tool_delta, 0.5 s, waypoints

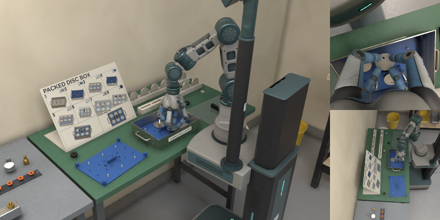R 39 961 1493, 0 99 -10, -95 3 30, 37, tips 0 -29 155, 28 0 156, 0 28 155, -28 0 156. Base. Camera 1022, 0 51 86, 100 0 0

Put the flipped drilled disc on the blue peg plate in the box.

R499502504499501500485t500502499i493500498m500494498r506500498
